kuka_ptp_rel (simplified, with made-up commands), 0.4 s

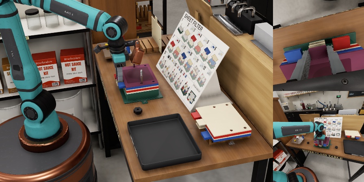R joints 43 -12 120 0 72 -32, 397 -309 79, 0 0 -100, 19 98 0, 35. Camera -73 -1692 897, 31 79 -52, 92 -39 -4

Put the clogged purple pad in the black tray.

PTP_REL {A1 -0.07, A2 -0.22, A3 -0.90, A4 0.00, A5 1.12, A6 0.08}
GRIP(1.3)
